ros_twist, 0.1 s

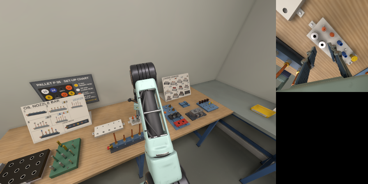R 547 -118 79, 0 0 -100, 87 -50 0, 44. Base. Camera 2 102 740, 77 -31 -55, -37 -93 0

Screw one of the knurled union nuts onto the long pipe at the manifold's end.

twist: {linear: {x: -0.003, y: -0.008, z: -0.092}, angular: {x: 0.00, y: 0.00, z: 0.00}}
gripper: {position: 0.044}
cmd_vel: {linear: {x: 0.000, y: 0.000}, angular: {z: 0.00}}
